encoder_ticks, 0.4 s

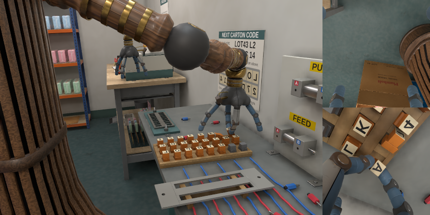R joints 11 61 -88 71 64 -84 -29, 685 67 878, -5 -1 -100, 0 100 -1, 14, tips 0 -17 179, 121 0 174, -1 17 179, -121 0 174. L joints 107 119 -142 115 106 -34 143, 211 744 1023, 0 0 -100, 93 -38 0, 195, tips 0 110 179, 110 0 179, 0 -110 179, -110 0 179. Torso joints 476. Base. Camera 413 -862 1271, -1 96 -30, 100 -1 -5
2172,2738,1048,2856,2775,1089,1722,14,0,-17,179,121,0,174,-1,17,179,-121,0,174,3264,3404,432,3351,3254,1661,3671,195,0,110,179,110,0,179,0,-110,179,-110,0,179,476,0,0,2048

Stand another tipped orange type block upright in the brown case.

2136,2747,1065,2781,2834,1061,1600,1,0,-12,176,121,0,174,-1,9,175,-121,0,175,3264,3404,432,3352,3254,1661,3671,195,0,110,179,110,0,179,0,-110,179,-110,0,179,476,0,0,2048
